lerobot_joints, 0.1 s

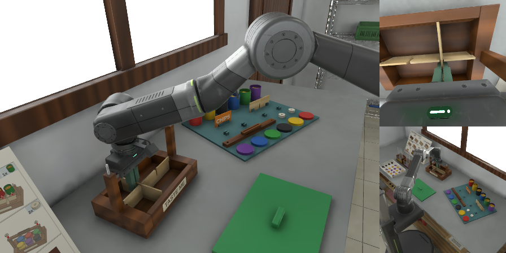R joints -30 81 26 0 73 25, 740 322 51, 0 0 -100, -9 100 0, 3. Torso joints 531. Base. Camera 292 687 526, 50 -72 -48, -84 -54 -5
{"j1.pos": -30.3, "j2.pos": 81.0, "j3.pos": 25.6, "j4.pos": -0.1, "j5.pos": 73.5, "j6.pos": 25.4, "grip.pos": 3, "t1.pos": 530.9, "forward.pos": 0.0, "left.pos": 0.0, "turn_left.pos": 0.0}

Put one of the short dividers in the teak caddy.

{"j1.pos": -30.3, "j2.pos": 81.3, "j3.pos": 25.7, "j4.pos": 0.0, "j5.pos": 73.2, "j6.pos": 25.4, "grip.pos": 0, "t1.pos": 530.8, "forward.pos": 0.0, "left.pos": 0.1, "turn_left.pos": 0.0}
